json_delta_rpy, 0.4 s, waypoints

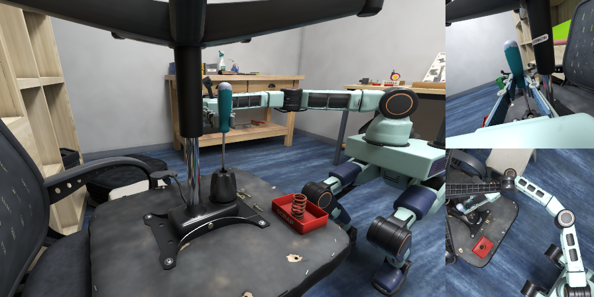R 710 -42 786, 32 95 -1, 95 -32 2, 21. Base. Camera 942 390 886, -45 -83 -33, -88 47 0

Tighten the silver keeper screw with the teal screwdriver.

{"arm": {"position": {"x": -2.0, "y": -0.1, "z": -10.6}, "rotation": {"roll": 0.2, "pitch": 0.0, "yaw": -4.4}, "grip": 0.00}, "base": {"forward": -0.1, "left": 0.0, "turn_left": 0.0}}
